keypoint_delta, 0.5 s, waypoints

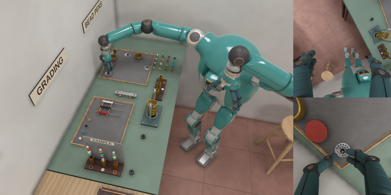R -261 1168 1297, 0 100 -1, 64 -1 -77, 21, tips 0 -20 145, 12 18 146, -12 19 146. L 335 777 679, 0 100 0, -65 0 76, 126, tips 0 75 145, 12 -74 147, -12 -74 147. Base. Camera 1222, 1 75 66, 100 -2 0

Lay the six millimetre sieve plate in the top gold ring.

R500532498497500504503500497t500500500i500500500m500500500 L500500500
